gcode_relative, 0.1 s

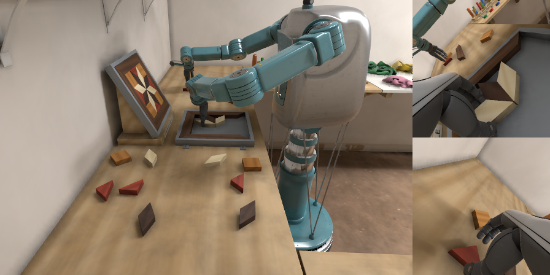R 580 -482 42, 0 0 -100, -12 -99 0, 50, tips 15 15 124, 21 79 126, 4 79 126. L 460 40 29, 0 -1 -100, 0 100 -1, 36, tips 15 -20 124, 21 -71 125, 4 -72 125. Base. Camera 390 1122 519, 5 -88 -47, -100 -5 0

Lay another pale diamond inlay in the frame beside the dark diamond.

T1 G91 G1 X0.2 Y-0.2 Z-4.9 A0.0 B0.0 C0.0 S50.1
T2 G91 G1 X0.0 Y0.0 Z0.0 A0.0 B0.0 C0.0 S38.0
T2 M100 (thumb) -0.5 0.9 0.1
T2 M100 (index) 0.0 -1.8 0.0
T2 M100 (middle) 0.0 -1.8 0.0
